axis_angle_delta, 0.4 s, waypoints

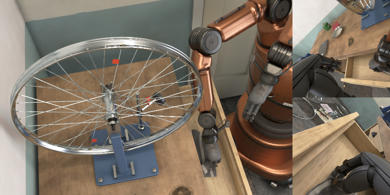R 536 -91 769, -4 2 -100, 71 71 -1, 0, tips 13 32 104, 20 42 105, 6 45 105, -8 34 53. L 428 -42 1091, 0 0 -100, -100 0 0, 81, tips 13 10 103, 18 -89 104, 3 -89 105, -11 -90 102. Camera 1194 105 2245, -43 -35 -83, -57 82 -5

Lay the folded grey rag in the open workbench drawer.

right position: 1.3 -2.7 0.3; rotation: -0.66 -0.64 -0.39 7.3; thumb: 0.0 0.0 0.0; index: 0.0 0.1 0.0; middle: 0.0 -0.1 0.0; ring: 0.0 -0.1 0.0
left position: 0.0 0.0 0.0
